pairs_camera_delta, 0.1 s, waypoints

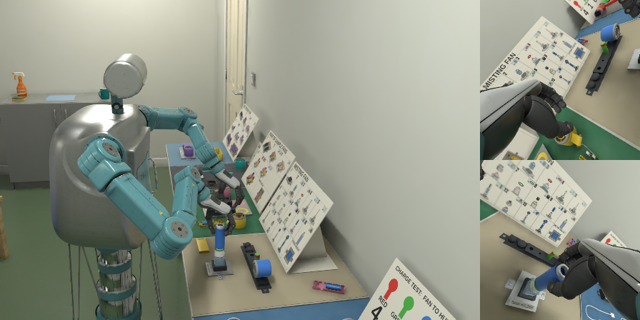R -69 243 1599, -1 94 33, 100 4 -7, 29, tips 15 25 124, 24 70 125, 5 69 125. L -39 173 1860, -2 94 34, -97 -10 23, 30, tips 15 -24 125, 23 -69 125, 7 -69 125. Base. Camera 920, 2 -94 -34

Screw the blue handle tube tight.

R: position x=+0 y=+0 z=+0 rotation rx=+0.4 ry=-23.7 rz=-7.9 grip=+13 thumb thumb_x=+0 thumb_y=-7 thumb_z=+0 index index_x=+0 index_y=+5 index_z=+0 middle middle_x=+1 middle_y=+7 middle_z=+0 | L: position x=+0 y=+0 z=-1 rotation rx=+0.2 ry=+0.2 rz=+0.4 grip=+1 thumb thumb_x=+0 thumb_y=+0 thumb_z=+0 index index_x=+0 index_y=+0 index_z=+0 middle middle_x=+0 middle_y=-1 middle_z=+0 | base forward=+0 left=+0 turn_left=+0.0
